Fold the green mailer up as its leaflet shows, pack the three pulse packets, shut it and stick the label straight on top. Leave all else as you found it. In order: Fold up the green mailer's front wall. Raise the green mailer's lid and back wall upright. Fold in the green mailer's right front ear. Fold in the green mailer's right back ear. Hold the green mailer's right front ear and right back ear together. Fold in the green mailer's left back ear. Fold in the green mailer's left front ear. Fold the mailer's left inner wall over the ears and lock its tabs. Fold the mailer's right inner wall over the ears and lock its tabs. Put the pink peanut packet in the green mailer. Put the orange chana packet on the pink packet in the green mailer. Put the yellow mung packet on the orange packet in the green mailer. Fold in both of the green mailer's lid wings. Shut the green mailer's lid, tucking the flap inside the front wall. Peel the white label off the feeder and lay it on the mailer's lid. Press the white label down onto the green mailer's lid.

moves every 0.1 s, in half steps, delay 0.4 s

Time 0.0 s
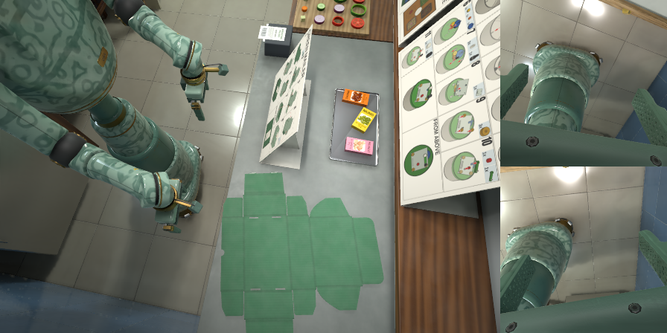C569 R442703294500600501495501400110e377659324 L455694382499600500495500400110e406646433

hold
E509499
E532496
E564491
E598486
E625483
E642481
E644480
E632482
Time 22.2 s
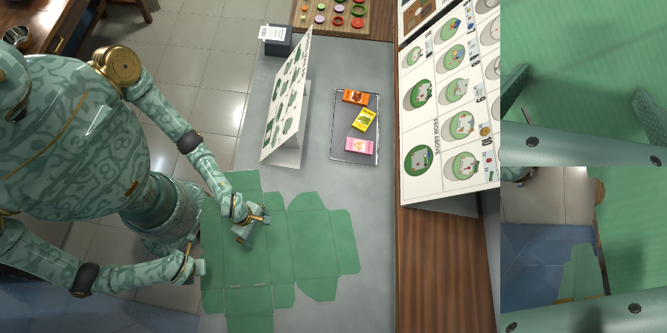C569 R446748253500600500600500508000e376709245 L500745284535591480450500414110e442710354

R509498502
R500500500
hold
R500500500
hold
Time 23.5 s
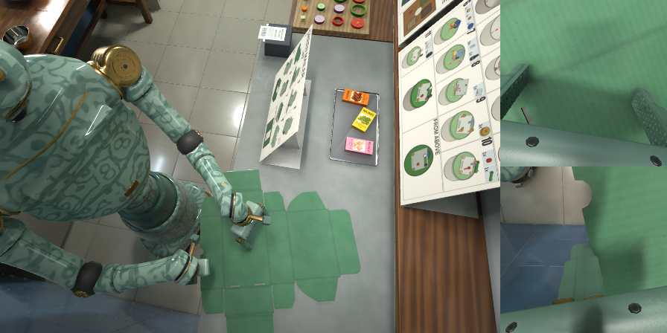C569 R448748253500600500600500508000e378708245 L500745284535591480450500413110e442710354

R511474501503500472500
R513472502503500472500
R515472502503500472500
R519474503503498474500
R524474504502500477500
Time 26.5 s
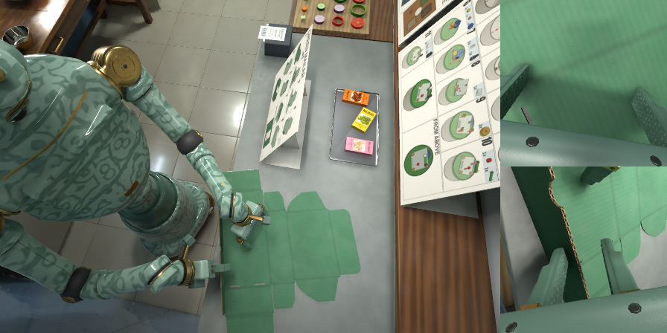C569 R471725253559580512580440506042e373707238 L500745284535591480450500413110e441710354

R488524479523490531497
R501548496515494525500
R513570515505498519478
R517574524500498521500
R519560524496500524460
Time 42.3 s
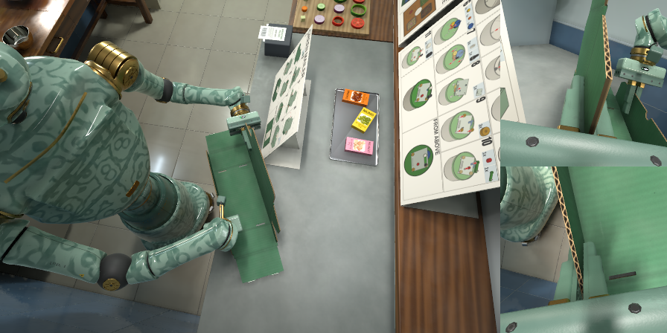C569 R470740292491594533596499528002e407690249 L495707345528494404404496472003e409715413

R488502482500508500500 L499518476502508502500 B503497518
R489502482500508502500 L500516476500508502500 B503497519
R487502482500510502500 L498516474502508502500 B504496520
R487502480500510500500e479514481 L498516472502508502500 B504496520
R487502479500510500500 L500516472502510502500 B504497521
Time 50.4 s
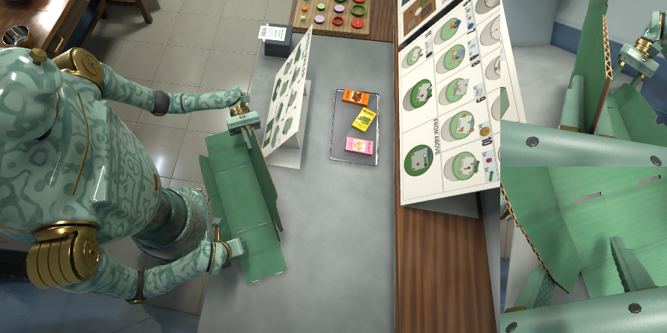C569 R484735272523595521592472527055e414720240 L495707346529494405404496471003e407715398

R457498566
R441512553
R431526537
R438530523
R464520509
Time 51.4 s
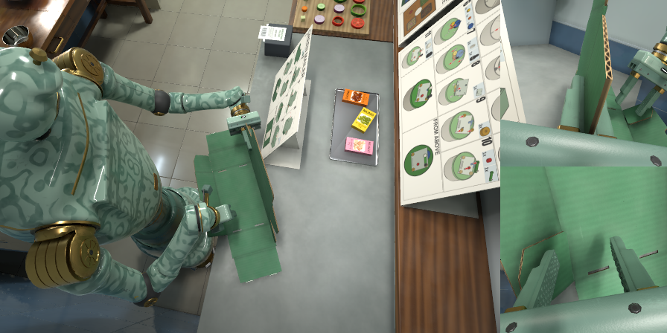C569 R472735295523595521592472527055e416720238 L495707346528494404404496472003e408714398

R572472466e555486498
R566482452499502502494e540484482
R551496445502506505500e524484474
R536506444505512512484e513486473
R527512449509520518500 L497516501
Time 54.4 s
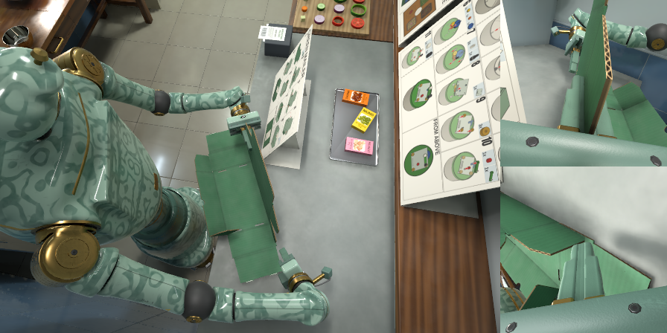C569 R520735269474566571537574445000e463690235 L495707346528494404404496472003e408714398

R457506524503510495500
R444504497499504479500
R435500493495502469500e399566462
R432500507496500462500
R437502529496502462500
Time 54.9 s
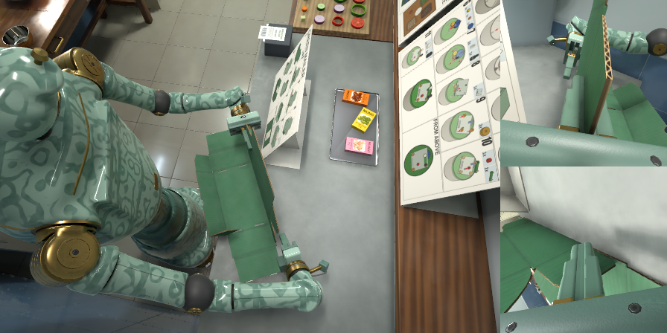C569 R518737281478559578519581444000e460695237 L495707346528494404404496472003e408714398

R444502546493504463500
R459500556485506466500
R476498557478510472500e449530544
R494496562474512476500e471522555
R508496562473514478500e490516557
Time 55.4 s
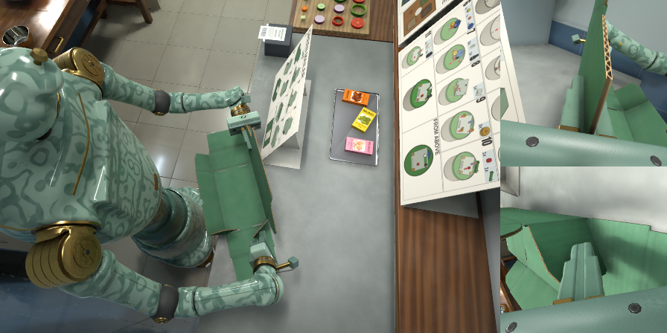C569 R500737285502566575542567439000e429714231 L495707345527494404404496473003e408714398

R525494559473516478500e504510560
R534494550474516481500e514506558
R527494531482510487500
hold
hold
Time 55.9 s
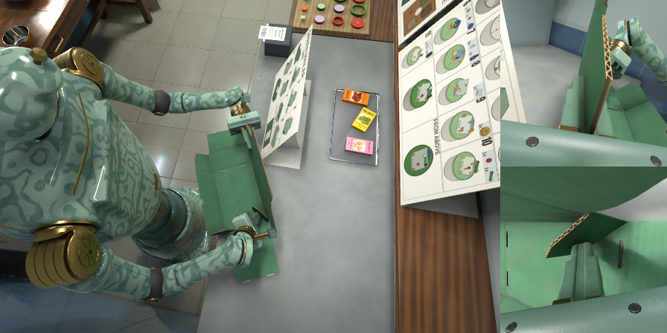C569 R499736300527578556546541421000e422720244 L495707346528494404404496472003e408714398

hold
R482502478495504497500
R466500455487508496500
R470494439480512495500
R484484437478514494513
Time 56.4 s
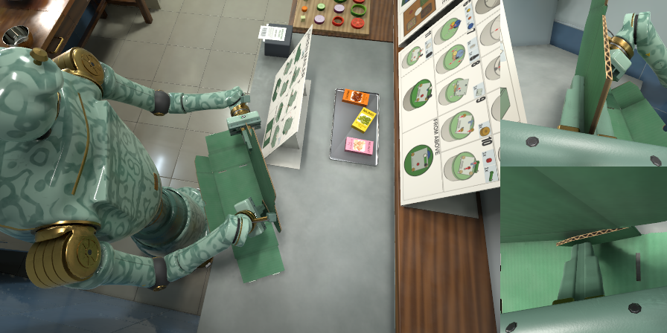C569 R502735304534581549544532416000e424720249 L495707346529494404404496472003e407714398

R492464447476516490500
R491450460476516486540e496502509
R466452474481514484534
R439470484485510486520
R433498487489506490500
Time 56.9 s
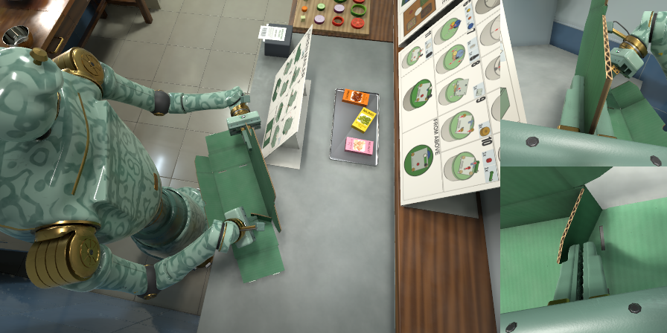C569 R496731290543585531536515408013e417721243 L495707346529494404404496472003e407714398

R444524491494504495496
R468548493497502496500
R487560496498500499496
R495564497500500500500
R496560500
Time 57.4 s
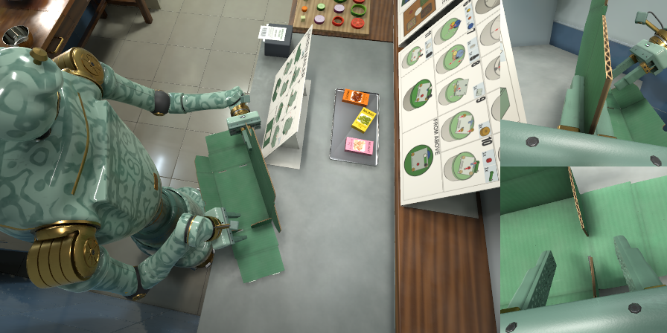C569 R483727285555582516528500404058e404721241 L495707346528494404404496472003e408714398

R496538500
hold
hold
hold
hold
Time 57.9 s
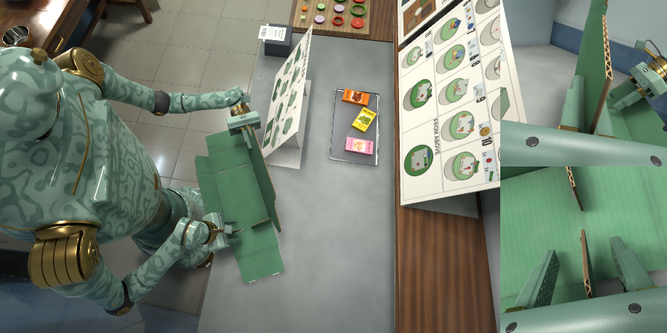C569 R481741284555582516528500404054e397719232 L495707346528494404404496472003e408714398

hold
R504500500
hold
R502500501
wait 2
R502502501
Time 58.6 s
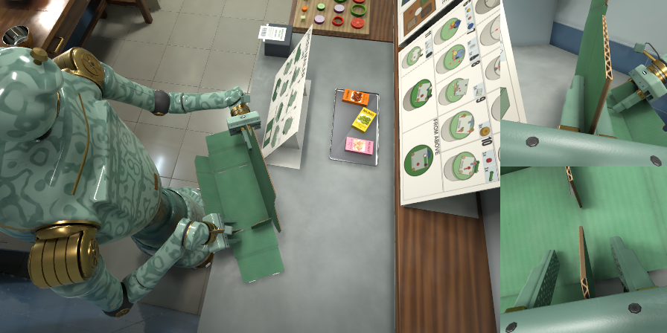C569 R481741284555582516528500404054e397719232 L495707346528494404404496472003e408714398

R503508499
R509508500
R516506503
R525504508
R531504509
R535506510
R538510509
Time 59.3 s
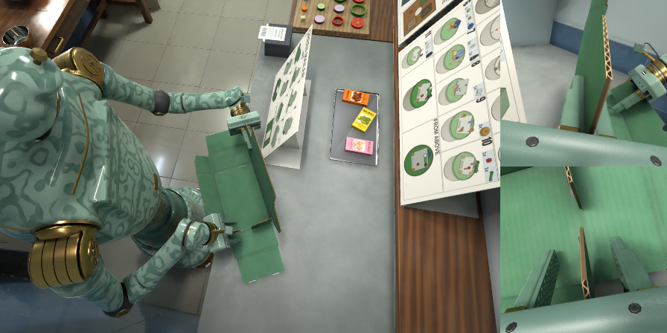C569 R482742284555582516528500404054e398719232 L495707346528494404404496472003e408714398

R539512510500500500495
R541514511
R539514510502500496494
R535514510
R525512508
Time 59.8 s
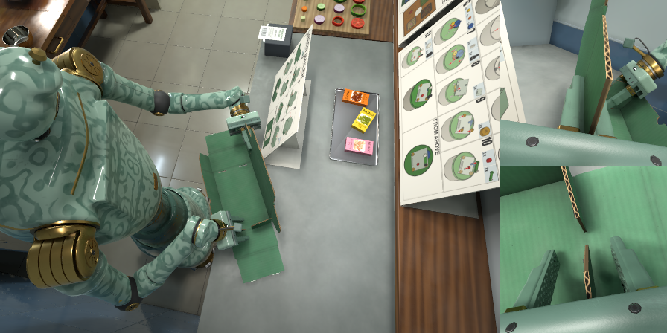C569 R489741286554582516528500404054e406721237 L495707346528494404404496472003e408714398

R515508505
R506508501
R495508497501500498500
R489510495501500498460
R492510498501500498460
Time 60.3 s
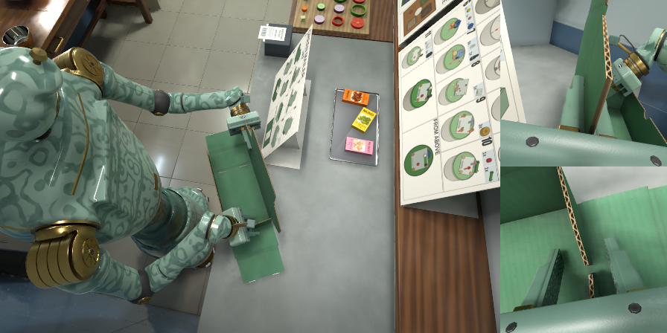C569 R497742289554582515528500404044e412721240 L495707345528494404404496472003e408714398

R496510498501500498460
R500510500501500498488
hold
hold
hold
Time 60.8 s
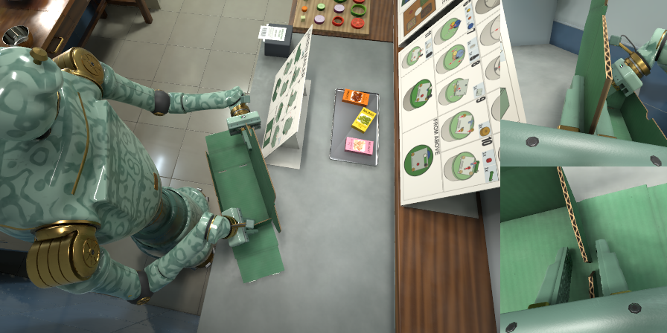C569 R496741288554583515528500404003e411721240 L495707346528494404404496472003e408714398

hold
R519506476500492496500 L504510478501494503500
R539502452500486496500 L510506452501488503500
R552500434500484496500 L515504434502484501500
R554500435500484496500 L515504432502484501500
R552500439499484497500 L512504435502484501500
R549502440499484497500 L511506436502484501500
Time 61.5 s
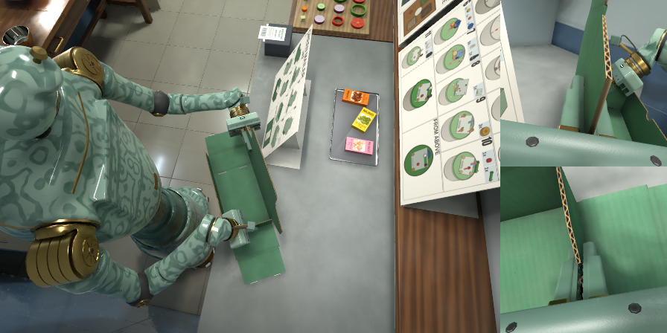C569 R499741284553583519533500406002e413719234 L496707342533494406406495468003e406716395

R548506439499486497500 L512510435501484503500
R545510444499488497500 L512512439501484503500
R531510464499492497500 L508514461
R514510485
hold
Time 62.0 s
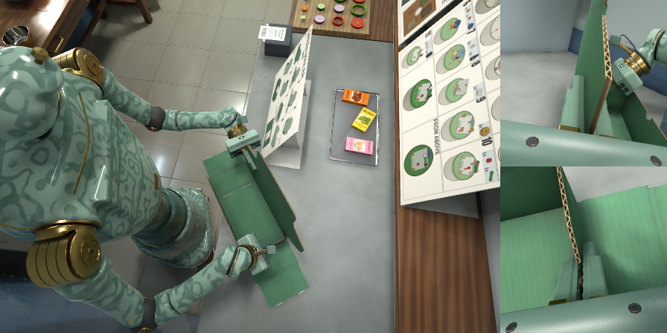C569 R512741268550582527547500412002e422711219 L500707324547494412412496454003e403719381

L502514496502500501500
hold
hold
L503502499500500500500
hold
hold
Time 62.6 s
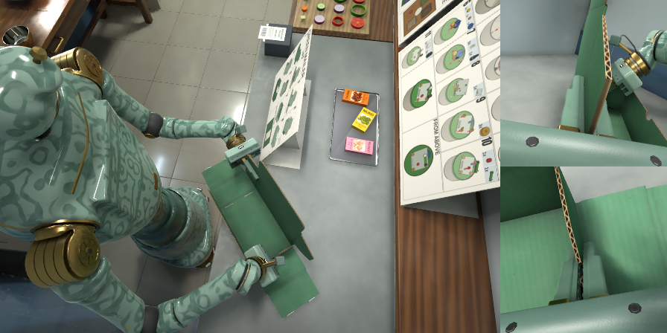C569 R515741264549582529551500414002e424709217 L501707320550494414414495450003e402720377

R502510496 L501502498
hold
L501500498
hold
hold
L500500500
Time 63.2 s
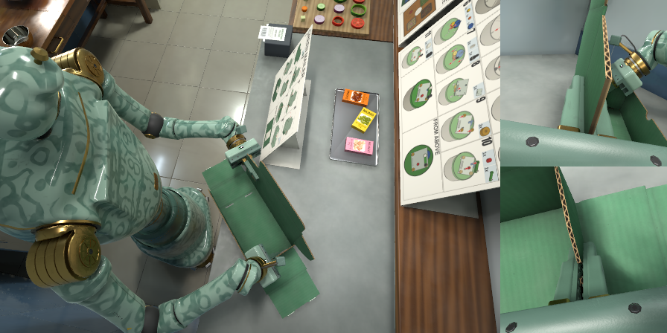C569 R515741264549582529551500414002e424709217 L501707319551494414414495450003e402720377

L500500500500500500531
R501514498
R501518498 L496502507
L477510538501500503500
L458516573
R500518500 L447514590
L450510585499500502495
L468510560497498512500
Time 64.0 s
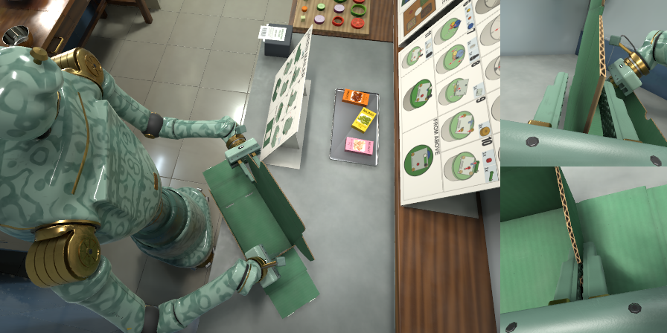C569 R516741263549582529550500414002e424709217 L500708321551494414414495450034e400720379

L486512538494494526492
L497516521492492534500
L502518514493490537495e486498515
L503520512493490537500
L504518511493490537496
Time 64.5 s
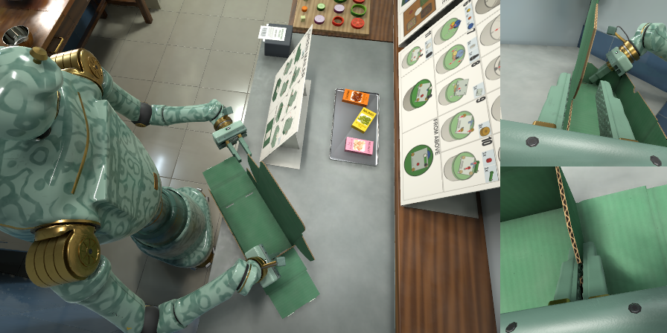C569 R515741263549582529551500414002e424709217 L489711341552497415415489448024e388721393

L502518510493490537500
L502518510493490537495
L501520512492490539500
L503520512492490539500
L501520512493490537500
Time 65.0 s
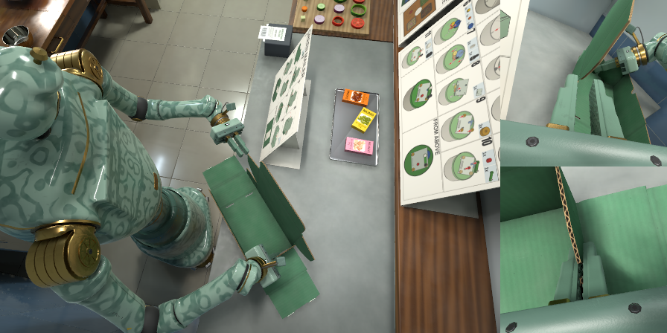C569 R515741263549582529551500414002e424709217 L488715345558509419427462443015e385720396

L502518510493490537491
L503520508493490537500e508496511
L505522503493490537500
L509526491493490537500
L513528482493490537500
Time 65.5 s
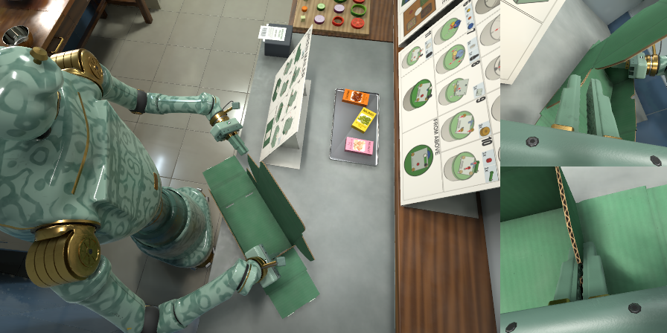C569 R515741263549582529551500414002e424709217 L488721348560526424453434441000e386717404

L519530476493490537500
L520530472494490539500
L518530471494490539500
L518530471493490537500
L518532471493490537500
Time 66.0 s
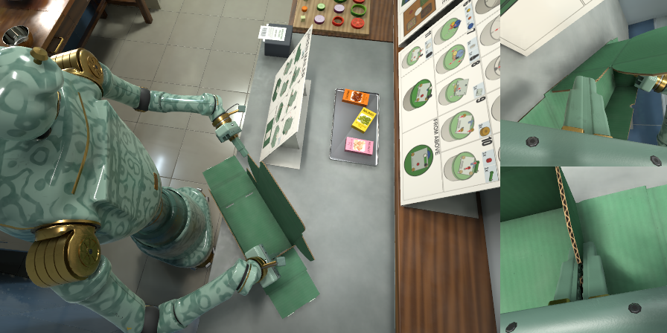C569 R515741263549582529550500414002e424709217 L490727347556540427483420443000e392717403

L516530472494490535500
L498524472498492528500
L479518474504494515500e494508481
L461510470513496500500e468514480
L451506467523498489500
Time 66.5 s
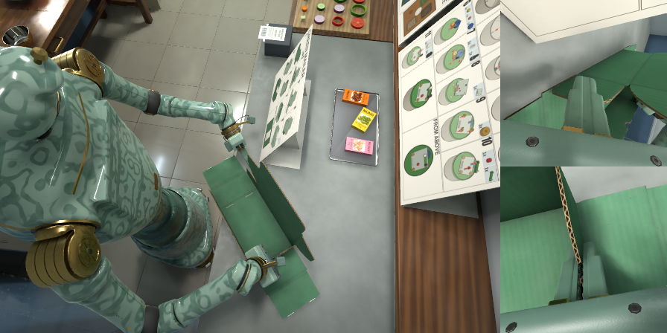C569 R515741263549582529550500414002e424709217 L495735339546553429517416449000e402716398

L468502475516500490500
L489500490506500496500
hold
hold
hold
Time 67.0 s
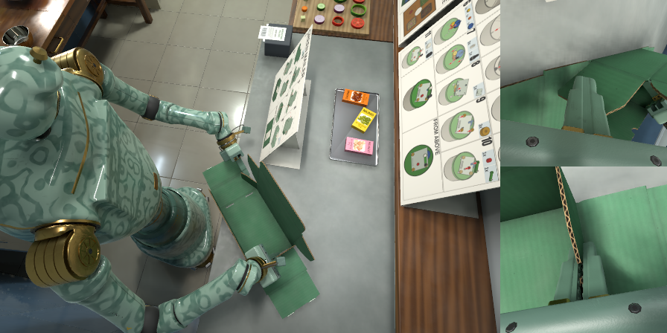C569 R515741263549582529551500414002e424709217 L487739332547562437523422442000e396719394

hold
L504502497
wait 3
L504500497e511492523
Le529474563
L502500496e545454591
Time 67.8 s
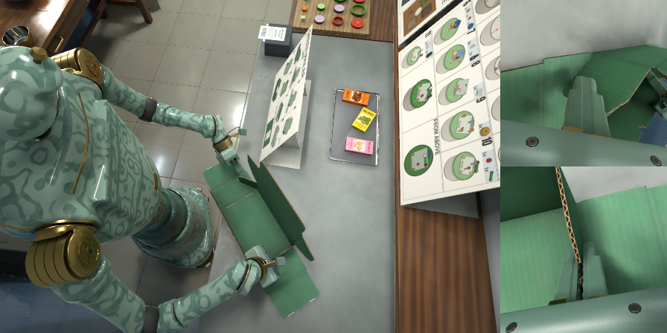C569 R515741263549582529550500414002e424709217 L486739332547562437523423441000e396719394

L501502498500502500500e551442592
Le554436580
Le555434569
Le557432557
Le558428546
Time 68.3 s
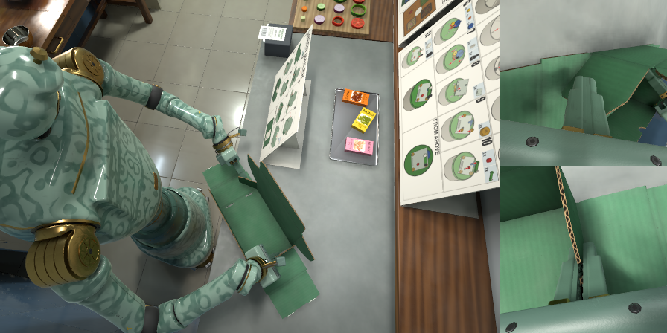C569 R515741263549582529551500414002e424709217 L487739331547562438523423441000e404711409

L499500497e556428536
Le554430526
Le549434517
Le548436510
Le547438505
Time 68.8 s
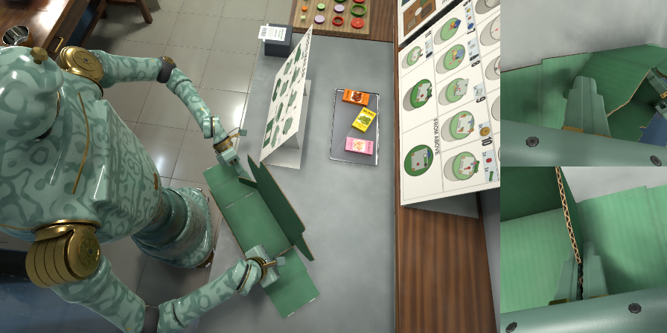C569 R515741263549582529550500414002e424709217 L487739331548562438523423441000e418693423

L501502498e543442499
Le538446496
Le536448491
Le535450488
L501500498e533454487
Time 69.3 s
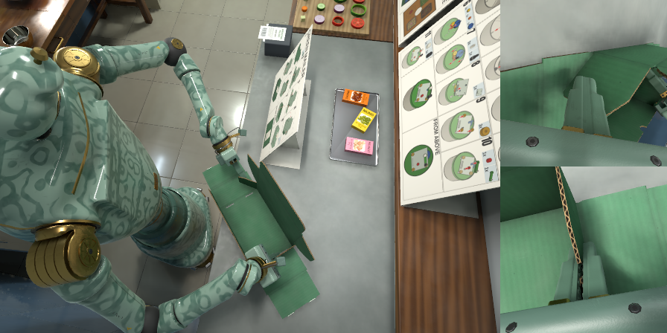C569 R515741263549582529550500414002e424709217 L487739332548562437522423441000e430677425

Le527462486
hold
L501500498
hold
hold
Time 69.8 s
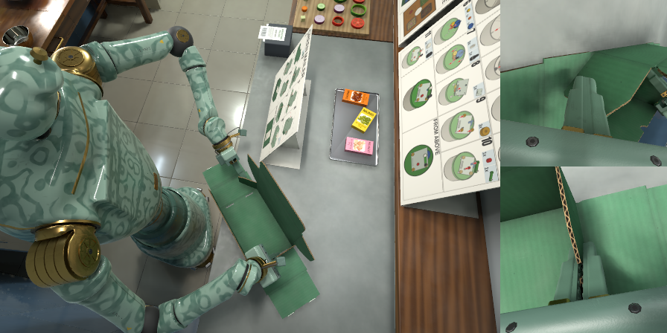C569 R515741263549582529550500414002e424709217 L487739332547562437522423441000e439666422

L492494471512500493500
L486490446524498483500e524516460
L492490434530496479500e525536443
L503494435532494484500e527542431
L517494437533490492500e531532417
L529496445534488499500e537512407
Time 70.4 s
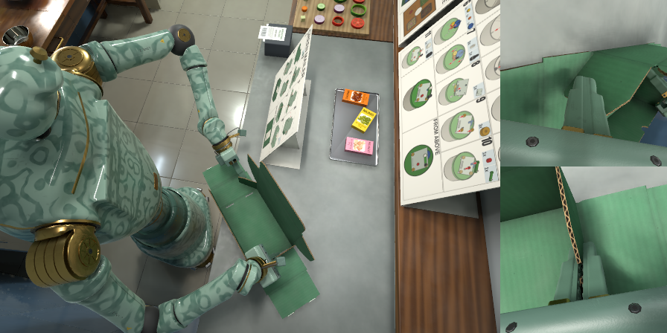C569 R515741263549582529551500414002e424709217 L486738328550563441520425437000e442666418

L541496458534486503500
L552496467536484504500
L557494479535484506500
L557492488533484505500
L538494496521490503500
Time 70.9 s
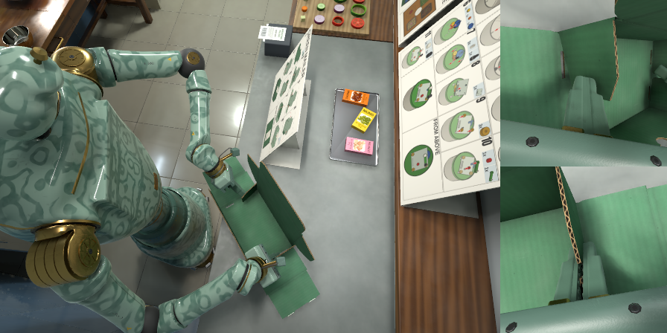C569 R515741263549582529551500414002e424709217 L489737313559573465519445419000e450671397

hold
hold
hold
L472504502499498506500e502494505
L442504510499496515500
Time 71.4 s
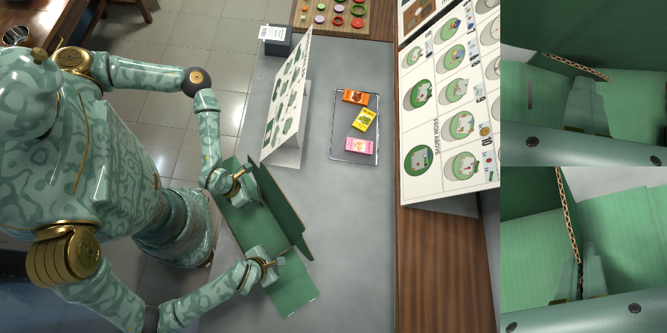C569 R516741263549582529550500414002e424709217 L500735309558581492531468411000e455666380

L432504525497496521500
L440502540495496524500
L439502548495498524500
L433502552494498522500
L418502549494498522500
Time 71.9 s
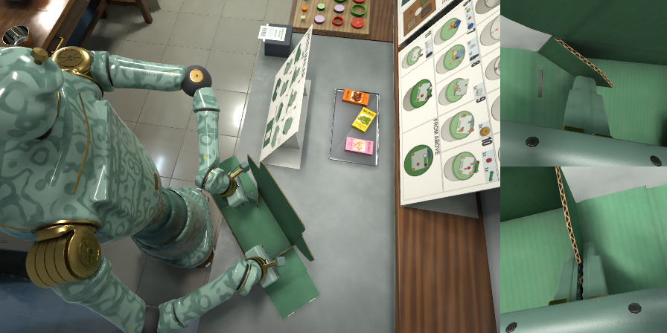C569 R515741263549582529550500414002e424709217 L492735311553584492535469411000e455665384

L406504543496498522500e486490551
L401504525498498523500
L401502507499498524500
L413502478498498526500
L431502451498498528500
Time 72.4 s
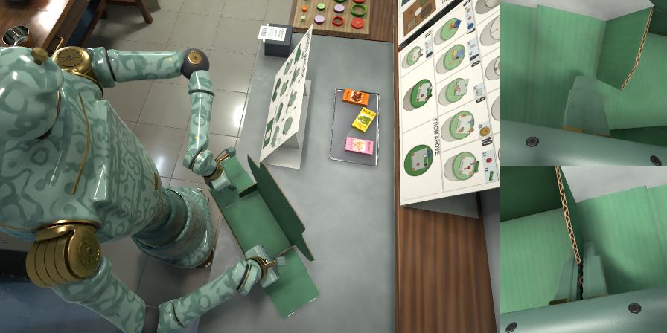C569 R515741263549582529551500414002e424709217 L473736324536592487542472414000e452663400

L469502436498498523500
L508500437498500519500
L539500470498500513500
L556500505499500506500
L567500517
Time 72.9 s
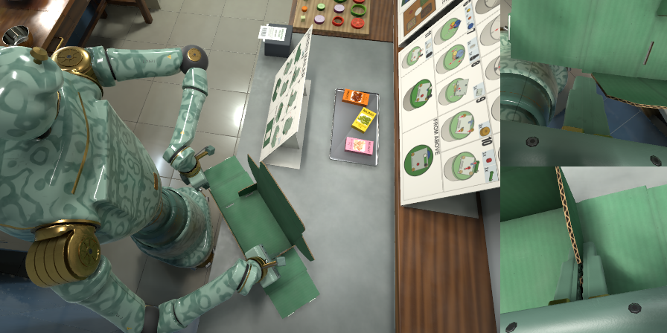C569 R516741263549582529550500414002e424709217 L451736319516598486549480415000e453664394

L576500508
L578500487
L571500464
L554500444
L536500431
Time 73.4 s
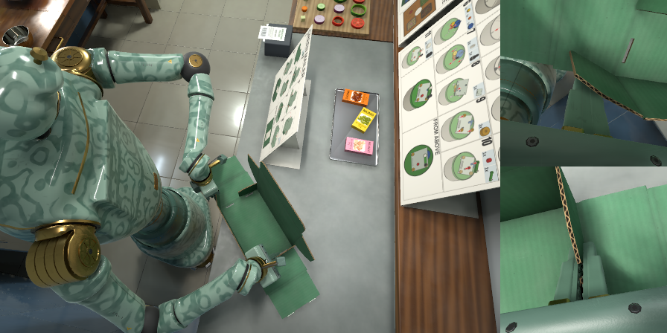C569 R516741263549582528550500414002e424709217 L463736315508598485550483415000e453664393

L510500425
L489500426
L488500452
L495500482
hold
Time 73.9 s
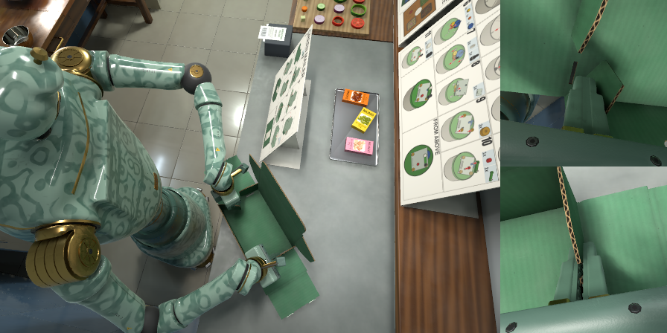C569 R516741263549582528550500413002e424709217 L477736303508599485551483415000e455665377

hold
L512500521491500496500
L524500543485500490500
L517502557479500488500
L500502555478502487500
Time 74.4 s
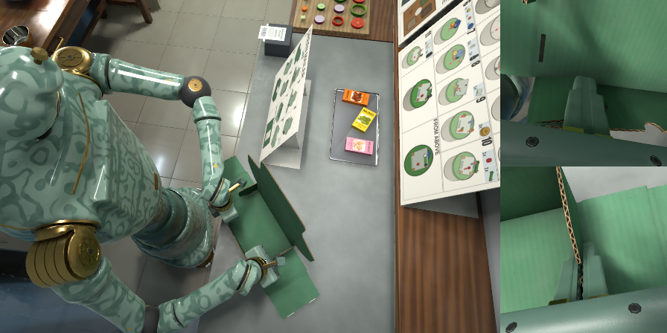C569 R515741263549582528550500414002e424709217 L475736295509598485551483416000e455665372

L486502551476500486500
L477498551476500486500
L473488565476500486500
L470478583474500485500
L471472592473500487500
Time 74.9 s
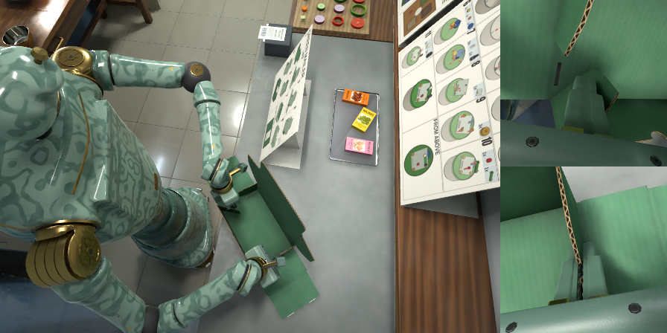C569 R515741263549582528550500414002e424709217 L477736307518593469547464420000e451670395

L471474595475500488500
R500518500503500499500 L469484592481500489500
L464496592485500490500
R500516500506500501500 L460518587491500496500
R500516500510498503500 L460538578e422482551
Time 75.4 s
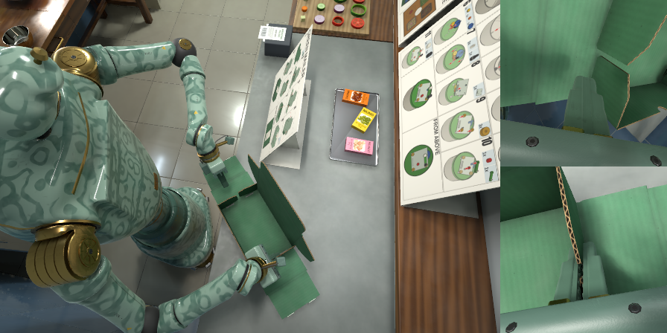C569 R515741263549582528550500414002e424709217 L470732325529582450542442430000e436674421

R501516498516498508500 L475550546
R501516498518500509500 L496548509
R501516498513500506500 L517522470504502502500
L532486449507500504500
L533450450510500507500
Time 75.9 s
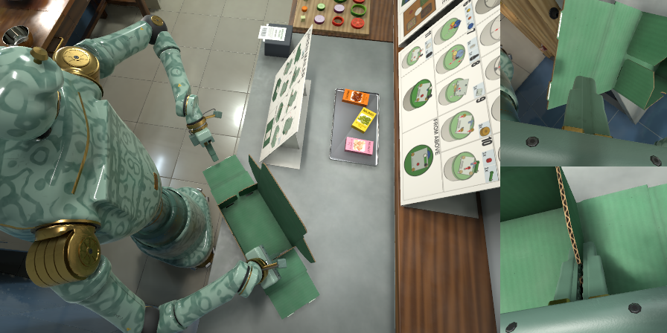C569 R516741263547582532550505414002e425708216 L459734350535573441538432437000e409671443

R499516502499498497500 L527430458512500508500
R497516505495498496500 L526432457504500502500
R496516507494498495500 L528448451492500494510e535490479
R496518507490498493500 L533466445479500488500e516514481
R496518507490498493500 L539480434472500484524e508540475
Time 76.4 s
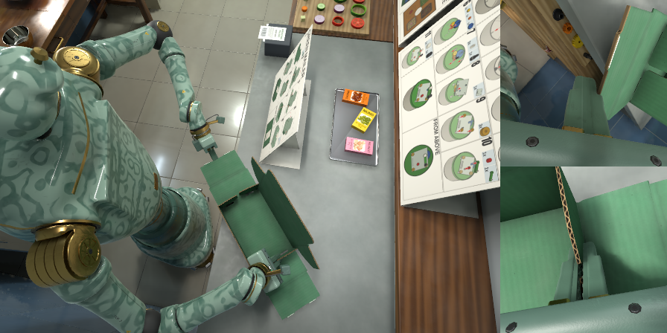C569 R516741262544582536550511414002e425707215 L464732342532577445540436434000e422671436

R496518507494498495500 L545492426477496482500e514556458
L548498423488490483527e526558442
L547510421495486487500e531562424
L545522426501486489500
L529518454504490493500
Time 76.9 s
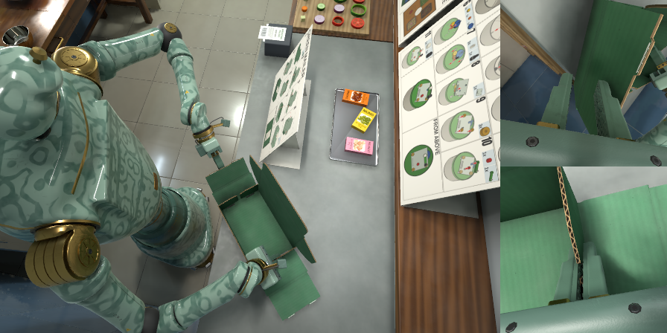C569 R516741263549582529550500414002e424708216 L472722328538567436534426443033e428676429

L511508483
R497518505
hold
hold
L512516490510492498497
